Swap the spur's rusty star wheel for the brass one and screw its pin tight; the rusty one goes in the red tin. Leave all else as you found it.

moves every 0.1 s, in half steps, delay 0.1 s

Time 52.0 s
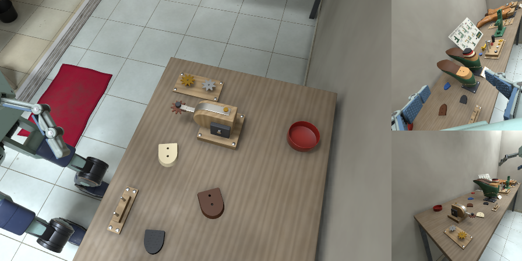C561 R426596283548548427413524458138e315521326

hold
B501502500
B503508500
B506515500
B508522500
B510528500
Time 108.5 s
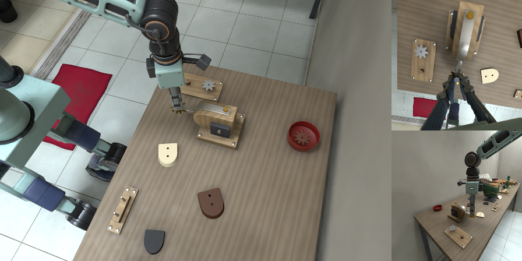C561 R474658359499600501511501401015e394553364

hold
R502502502500498500511
hold
hold
R500500498
R500500498500492500500
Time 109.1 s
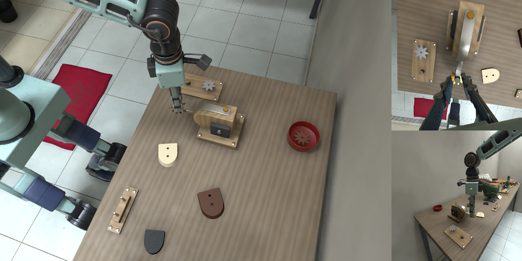C561 R475658360499600501511501401026e394554364

R500500500500452500500
R500498500500410500500
R500498498500392500500
R500500498500388500500
R500500500500388500500
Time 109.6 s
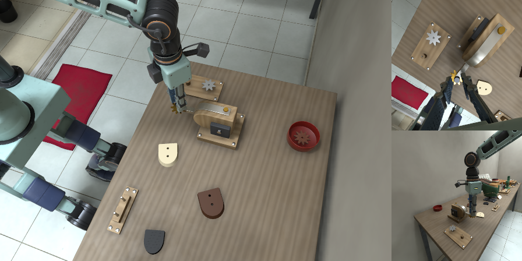C561 R475658359499600500554501416026e394553361

R500500500500388500500
R500500500500388500500
R500500500500388500500
R500500500500388500500
R500500500500390500500
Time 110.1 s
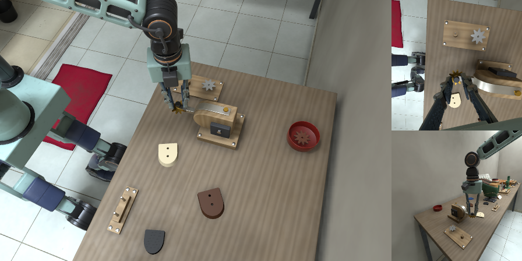C561 R475658359499600500598501518026e394553356

R500500500500388500500
R498500500500386500500
R498502500500388502500
R500502500500388502500
R502500500500388500500
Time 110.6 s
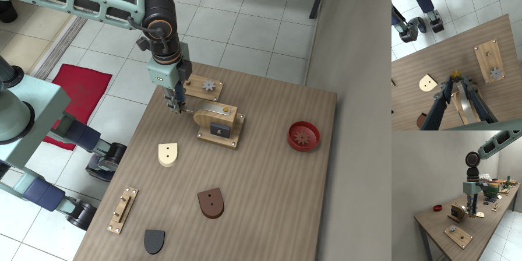C561 R474658359500600500532500595026e395553351

R500500500500388500500
R500500500500390500500
R500500500500388500500
R500500500500386500500
R500500500500388500500
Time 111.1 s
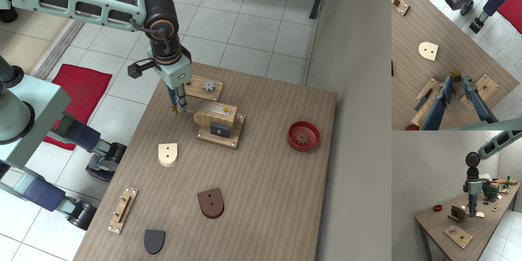C561 R475658359500600500432500573026e395553345

R500500500500390500500e504506470
R500500500500388500500
R500500500500388500500
R500500500500386500500
R500500500500388500500
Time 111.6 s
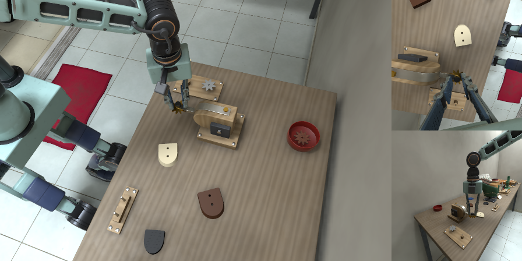C561 R475658359500600500401500486026e396555338

R500502500500388500500
R500500500500388500500
R500500500500388500500
R500500500500388500500
R500500500500396500500
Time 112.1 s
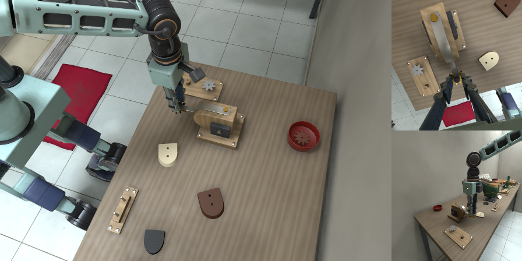C561 R475658359500600500465500406026e397558330

R500500500500436500500
R500500500500478500474
hold
hold
hold
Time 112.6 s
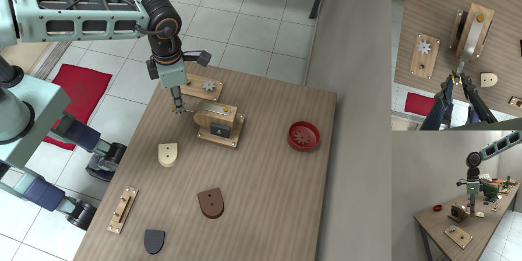C561 R475658359500600500525500403024e398560326

hold
hold
R500500500500508500500
R500502500500548500500
R500502500500590500500
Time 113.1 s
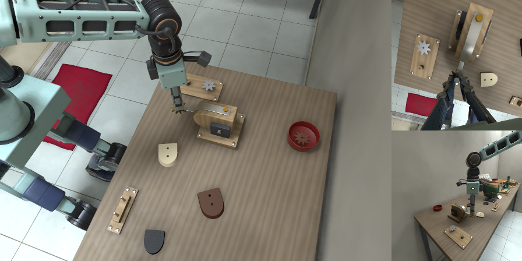C561 R475658359500600500524500403014e398559326

R500502500500608500500
R500502502500610500500
R500502502500612500500
R500502502500612500500
R500502502500612500500
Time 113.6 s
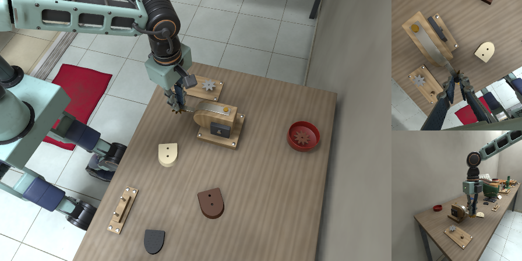C561 R475658359500600500432500427014e397556334

R500502502500610500500
R500502502500612500500
R500502502500614500500
R500502502500610500500
R500502502500612500500
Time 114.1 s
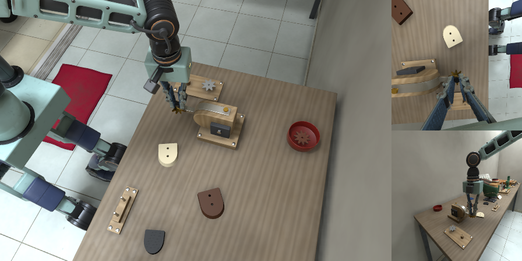C561 R474658359500600500401500514014e396554342

R502502502500612500500
R502502502500612500500
R502502502500610498500
R502502502500612498500
R502502500500612500500
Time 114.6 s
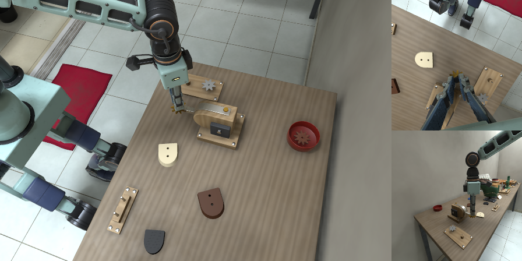C561 R474658359499600500475500597014e395553348

R502502500500612500500
R502502500500612498500
R502502500500612498500
R502502500500612500500
R502502500500612500500
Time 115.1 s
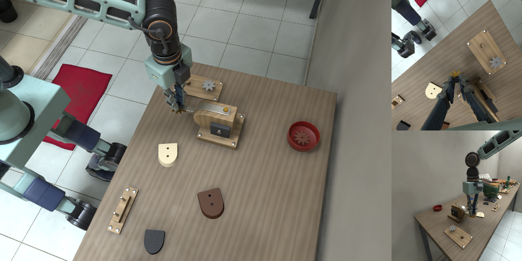C561 R474658359499600500566501575014e395553353

R500502500500612500500
R500502500500612500500
R500502500500612500500
R500502500500612500500
R500502500500614500500
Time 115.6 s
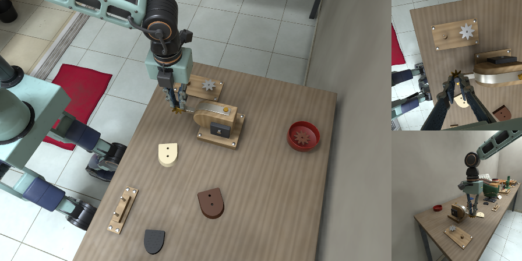C561 R474658359499600500595501469014e395553358

R500502500500614500500
R500502500500612500500
R500502500500604500500
R500502502500566500500
hold
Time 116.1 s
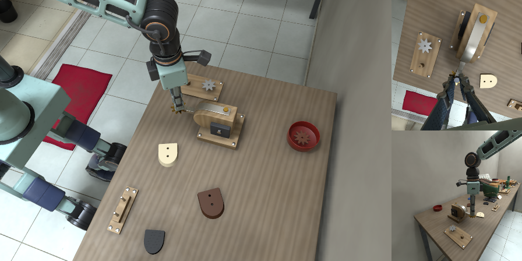C561 R475658359500600501520501402014e394553364

hold
hold
R500502502500500500511
hold
hold
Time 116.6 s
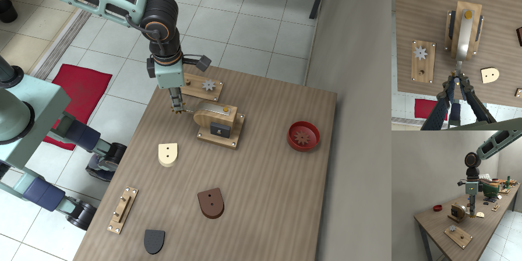C561 R475658359500600500509500400015e394553365

R500500500500498500500
R500500498500472500500
R500498498500428500500
R500498500500398500500
R500498500500388500500
